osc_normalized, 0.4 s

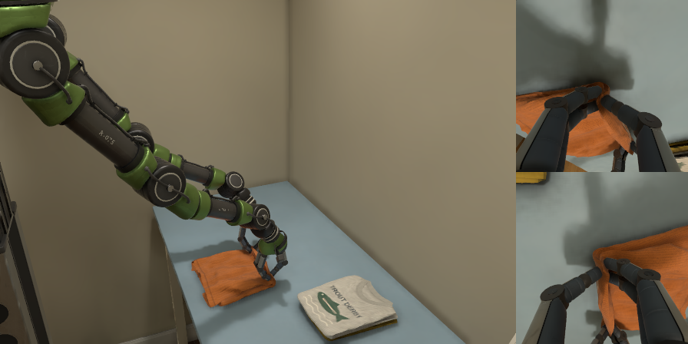R 612 -31 838, -7 9 -99, -100 0 7, 2, tips 0 -8 141, 12 10 146, -12 12 146. L 613 127 838, -7 -17 -98, 87 -50 3, 0, tips 0 6 142, 12 -8 145, -12 -9 145. Base. Camera 187 -1130 1693, 31 86 -39, 94 -35 -3

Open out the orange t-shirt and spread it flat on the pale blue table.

[0.011, -0.002, 0.010, 0.000, -0.013, 0.000, 0.62, 0.000, -0.157, 0.053, 0.000, 0.143, 0.038, 0.000, 0.129, 0.036, 0.003, -0.002, 0.006, 0.001, -0.015, -0.004, 0.67, 0.000, 0.145, 0.044, 0.000, -0.127, 0.030, 0.000, -0.119, 0.032, 0.000, 0.000, 0.000]
